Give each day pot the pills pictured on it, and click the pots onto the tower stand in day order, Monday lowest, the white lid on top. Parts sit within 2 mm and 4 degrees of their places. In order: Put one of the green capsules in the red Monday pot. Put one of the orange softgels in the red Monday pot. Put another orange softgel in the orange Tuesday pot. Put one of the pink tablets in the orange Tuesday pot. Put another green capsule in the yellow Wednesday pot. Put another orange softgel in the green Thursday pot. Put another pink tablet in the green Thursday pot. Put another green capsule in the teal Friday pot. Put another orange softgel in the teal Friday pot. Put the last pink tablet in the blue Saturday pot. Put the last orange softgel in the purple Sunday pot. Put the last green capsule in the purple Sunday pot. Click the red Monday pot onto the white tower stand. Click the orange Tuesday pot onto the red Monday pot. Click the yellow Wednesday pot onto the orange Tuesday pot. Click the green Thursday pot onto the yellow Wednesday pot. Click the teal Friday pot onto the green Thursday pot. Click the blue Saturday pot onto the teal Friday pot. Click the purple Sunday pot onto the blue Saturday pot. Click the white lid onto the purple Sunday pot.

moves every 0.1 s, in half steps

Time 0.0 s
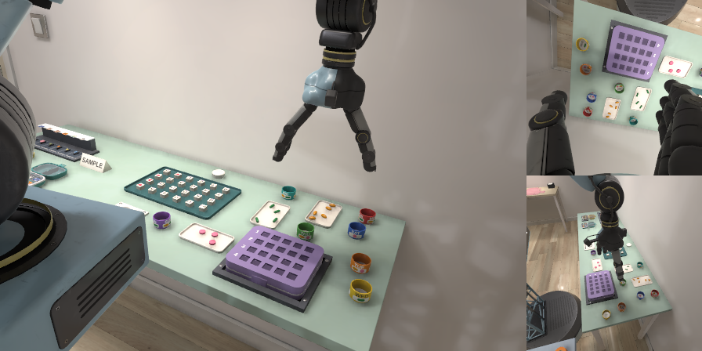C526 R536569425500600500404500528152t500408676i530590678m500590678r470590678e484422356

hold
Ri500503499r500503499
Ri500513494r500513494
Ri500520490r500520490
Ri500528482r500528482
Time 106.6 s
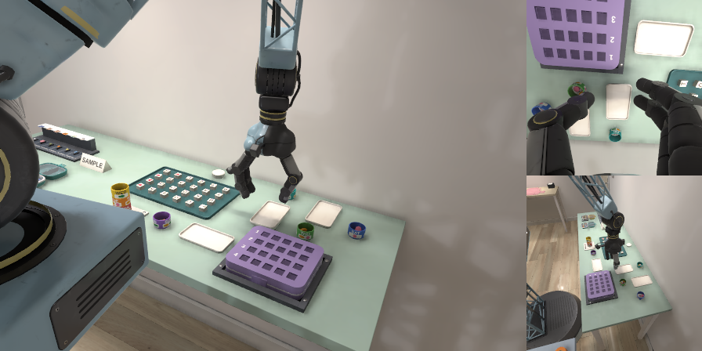C526 R512606449499600500409499543066t500455676i530544678m500544678r470622659e501443381

R629556487e575560490
R616568489e569566501
R583560493e552556504
R555540496
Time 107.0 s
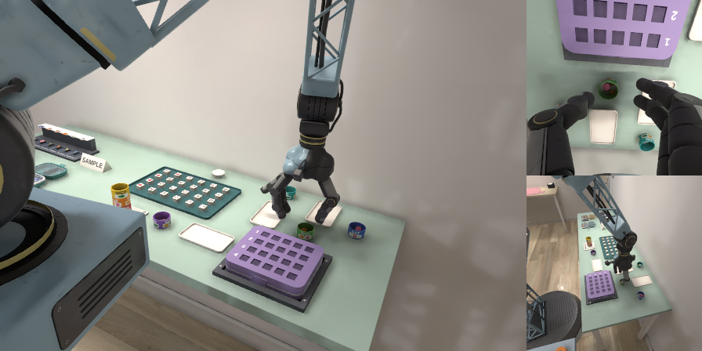C526 R533619447499600500410499543066t500455676i530544678m500544678r470622659e516456379

R523520497
R507506499
hold
hold
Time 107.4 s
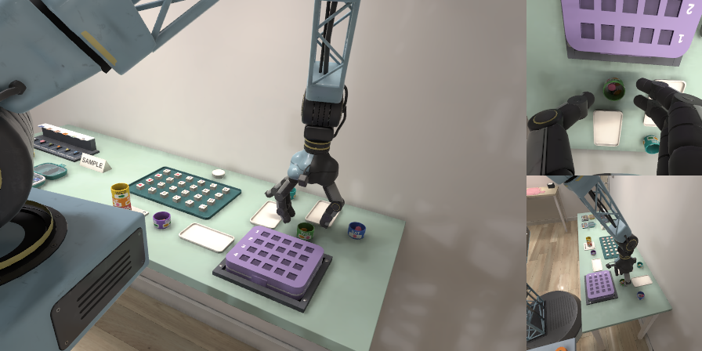C526 R535620447500600500410500543066t500455676i530544678m500544678r470622659e517458379

hold
hold
R501514501t500504500i500496500m500496500r500502498
R501528501t500507500i500493500m500493500
R501540501t500510500i500490500m500490500
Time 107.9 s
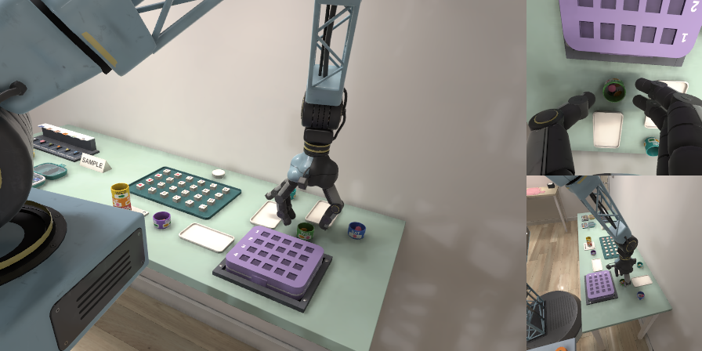C526 R535623447500600500410500543061t500457676i530541678m500541678r470622660e518460381

R500540503t500512500i500489500m500489500r500503497
R500530500t500512500i500488500m500488500
R499518499t500512500i500488500m500488500
Ri500488500m500497500
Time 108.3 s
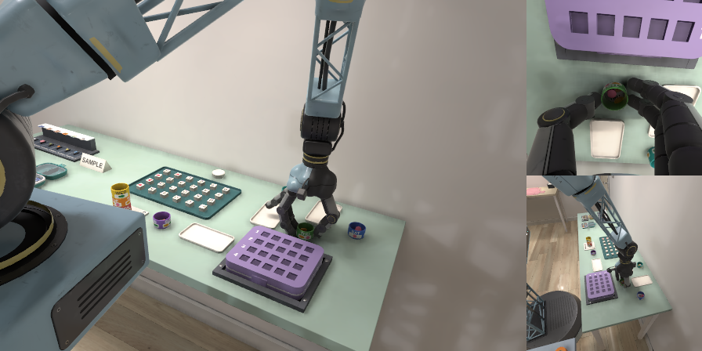C526 R535629447500600500410500543039t500468676i530528679m500530679r470621660e519464384

Rt500499499i500488499m500501499
R500504500t500514495i500492496m500487496r500502498
Rt500528489i500484493m500474492r500499501
R500502500t500539482i500478489m500467488r500495504
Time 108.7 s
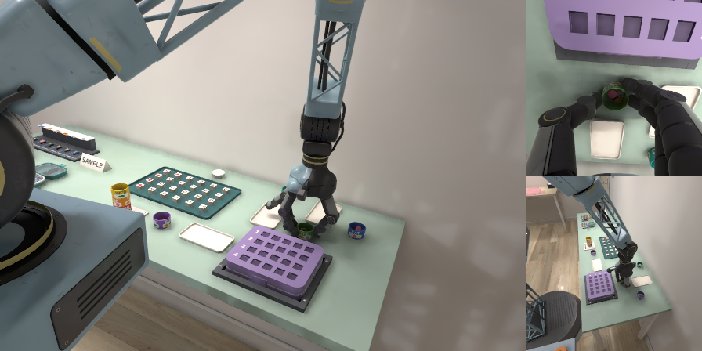C526 R535629447500600500410500543038t500470676i530519677m500531678r470620661e519464384

Rt500537483m500467488r500493506
R497500500i500478490m500466487r500492506
R497492500m500465487r500493505
R493480501t500533485i500480491m500467488r500495504
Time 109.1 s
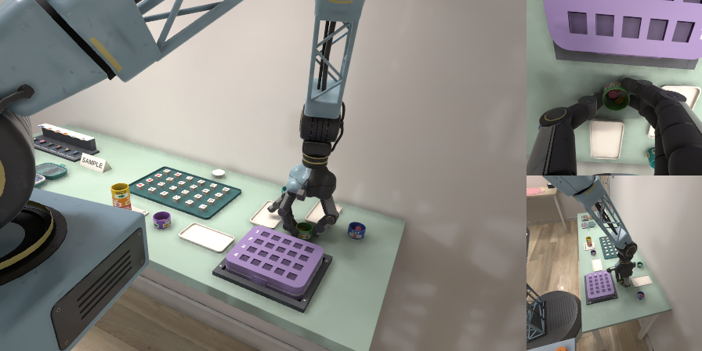C526 R535629447500600500410500543036t500472675i530519676m500531678r470610669e519463384

R472460503t500528489i500484494m500471491r500497502
R442442504t500525491i500486495m500473492
R404428511
R376422514t500525490m500473491
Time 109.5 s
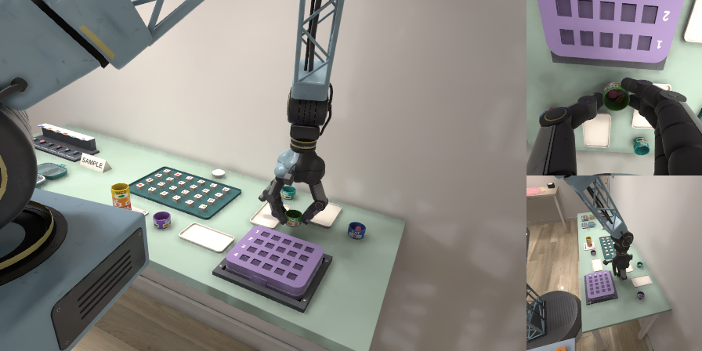C526 R524618448500600501410500543036t500472675i530519677m500531678r470607671e511454383

R359424514t500529488i500483493m500470490
R356432514t500532486i500480492m500467488
R354450515t500535483i500478490m500465486
R354470515
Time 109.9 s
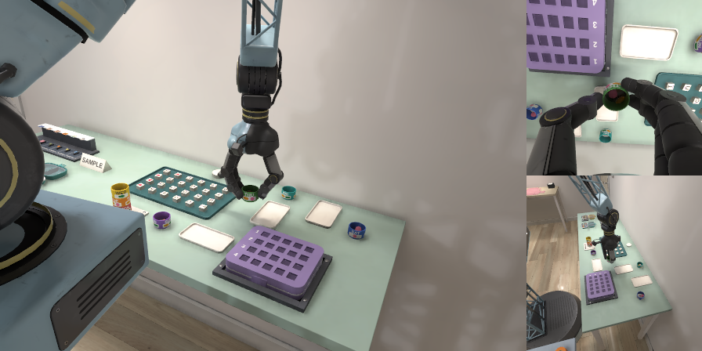C526 R495605451501600501410500543036t500472675i530519677m500531678r470607671e492440385

R354486515e432478531
R356496514t500534484m500464486
R356500514
R354500513
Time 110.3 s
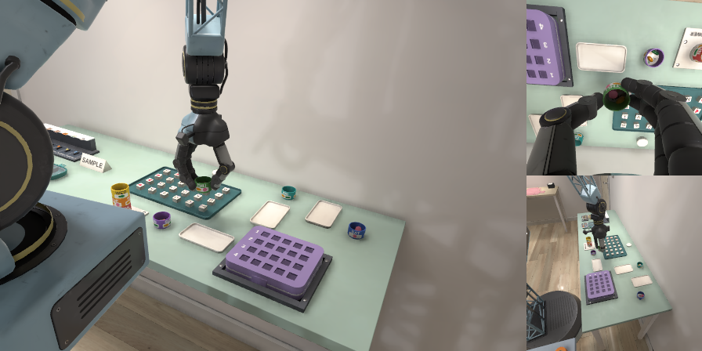C526 R466603454501600500410500543035t500473675i530519677m500531678r470607671e477436392

R354500515
R356500514
R357500515
R359500514
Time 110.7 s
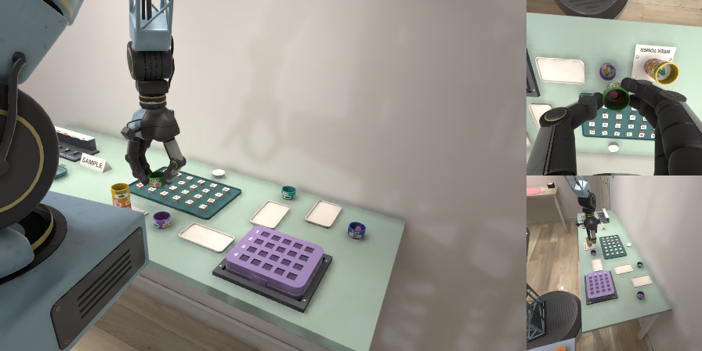C526 R436603457501600500410501543035t500473675i530519677m500531678r470607671e460435400

R376500511
R401500508
R439504507
R472510503t500532486i500480492m500465487
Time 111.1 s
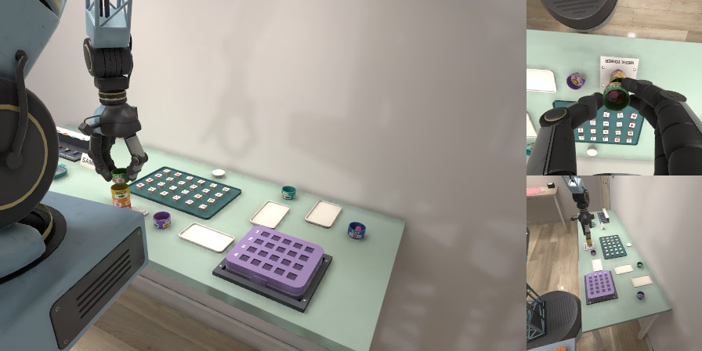C526 R416603459501600500410501543035t500473675i530519677m500531678r470607671e448436405

R492516500t500527489i500484494m500469489
R500518500t500524491i500487495m500472490
R500520500
R501520501
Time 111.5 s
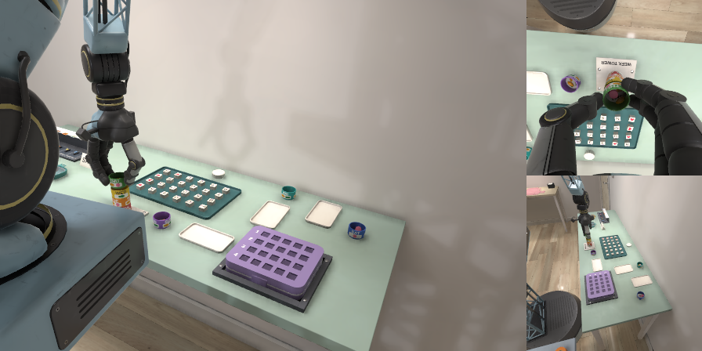C526 R414607459500600500410500543036t500472675i530519677m500531678r470607671e447439408

R501512499
Rt500527490i500485495m500471490
Rt500530487i500483493m500468488
Rt500533485i500480492m500465487
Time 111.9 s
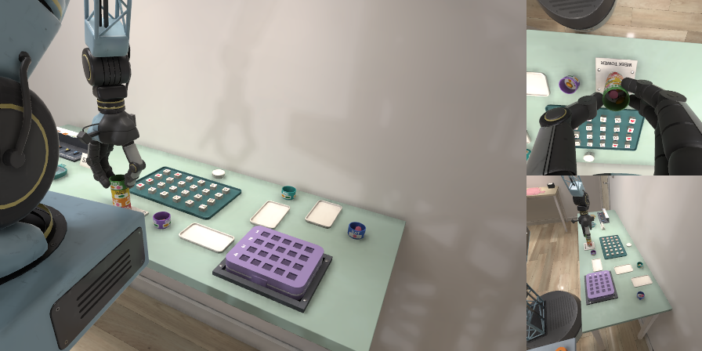C526 R415608459500600500410500543036t500472675i530519677m500531678r470607671e446439408

R500504500t500535484i500479491m500464486
R500508500
R500512500
R500516500
R500520500
R500522500t500535483i500478490m500467488
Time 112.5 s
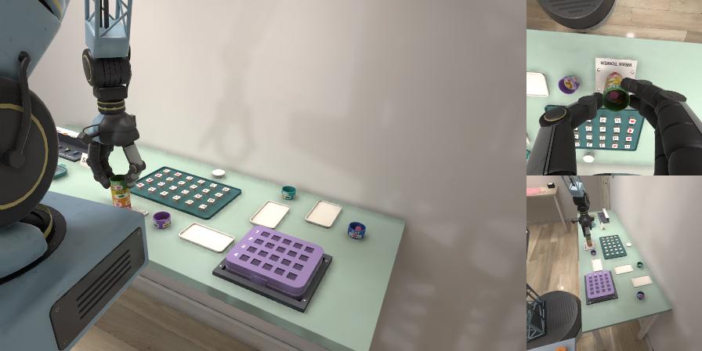C526 R415609459500600500410500543035t500472675i530519676m500531678r470607671e447440409

R500524500
hold
hold
hold
R500512500
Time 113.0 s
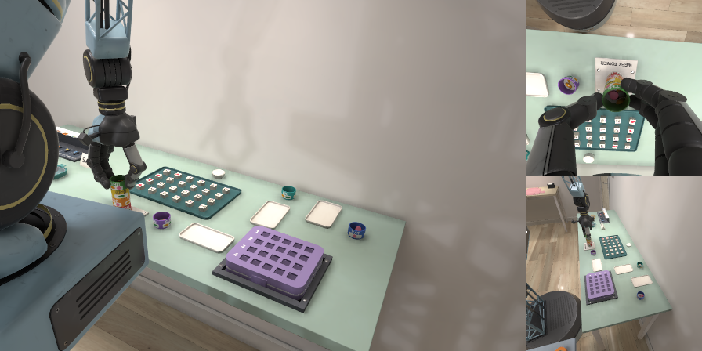C526 R415609459500600500410500543035t500472674i530518676m500531677r470607671e447440409

R499504499
R500500497
R501498499
R500498500
Rt500533485i500479491m500468489
Rt500528489i500483493m500472492r500499500
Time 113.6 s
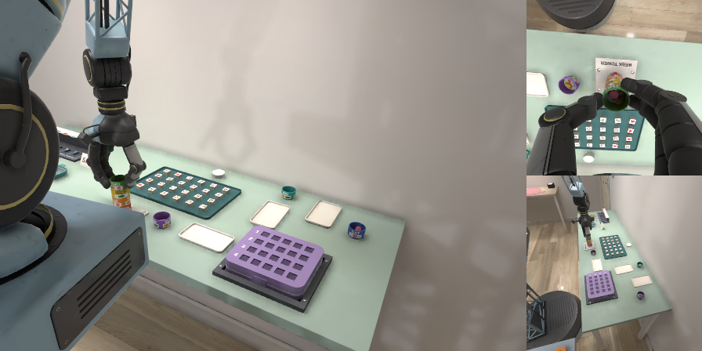C526 R415609459500600500410500543036t500472674i530519676m500531678r470607671e447440409

Rt500525491i500486495m500475493
Rt500519494i500489496m500481495
Rt500507498i500496499m500493499r500501500
Rt500500499i500500499m500499500
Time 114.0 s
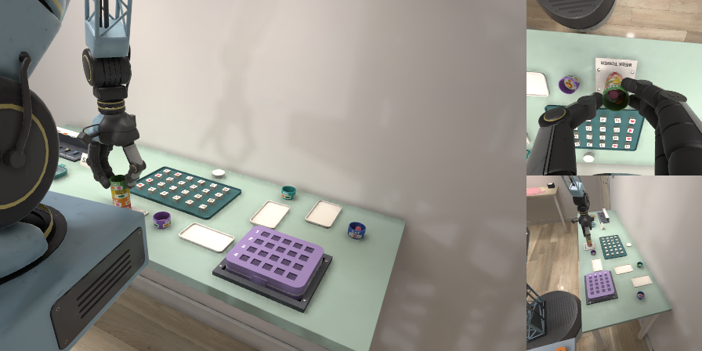C526 R415608459500600500410500543038t500471675i530519677m500532678r470607671e447439409

R501502499i500501500m500501500
Rt500500499
Ri500501500m500501500
R500500500t500498500i500503500m500502500
Rt500493500i500510500m500506499r500506496
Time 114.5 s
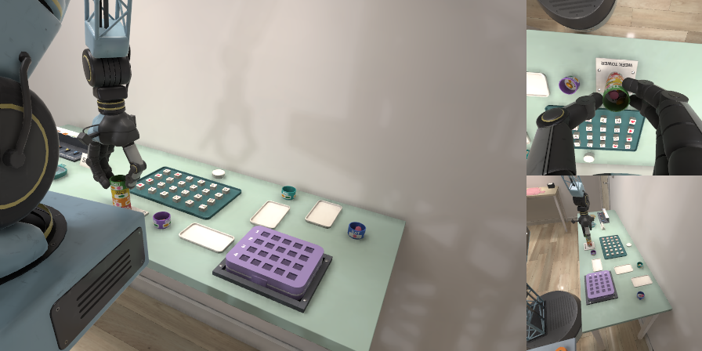C526 R415609458500600500410500543042t500469674i530521676m500534678r470606672e446439409

Rt500487501i500521501m500511499
Rt500485501i500522501m500512500r500513490
Rt500490501i500514501m500507500r500509493
Rr500506495
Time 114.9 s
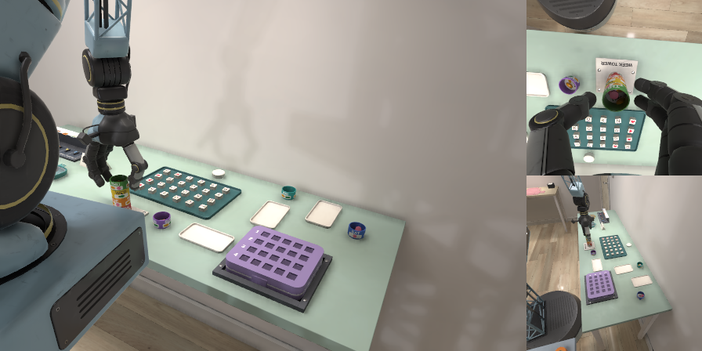C526 R415609459500600500410500543066t500456675i530542678m500545678r470615666e446439409

Rm500499500r500505496
Rm500498500r500505496
hold
Rr500505496
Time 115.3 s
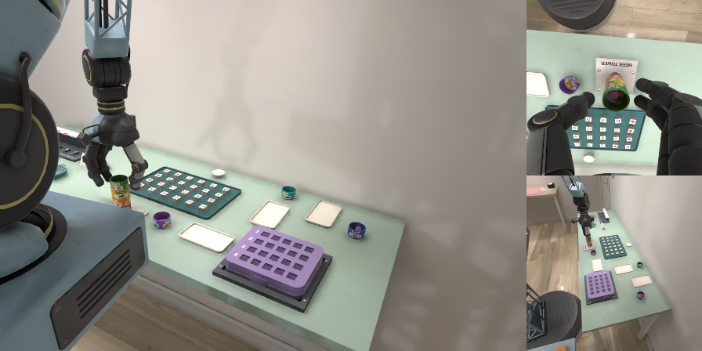C526 R415609459500600500410500543066t500455676i530543678m500544678r470618663e446439409

R500498500r500505496
R500482500r500505495
R500464500r500504496
R504452501r500504496
